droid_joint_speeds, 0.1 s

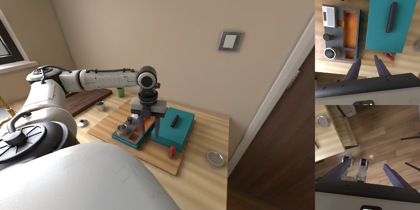R joints 114 45 -87 122 -65 98 -101, 336 -160 1002, 0 0 -100, 0 -100 0, 128. L joints 94 92 -92 127 91 -92 77, 315 398 867, 0 0 -100, 67 -74 0, 51. Torso joints 290. Base. Head 54 34. Camera 122 72 1277, 48 67 -57, 81 -58 0

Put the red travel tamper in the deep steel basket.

[0.00, 0.00, 0.00, 0.01, 0.00, 0.00, 0.01, 0.00, -0.06, -0.81, 0.07, -0.10, 0.03, 0.02, 0.71, 0.62, 0.002, 0.000, 0.000, 0.00, 0.00, 0.00]
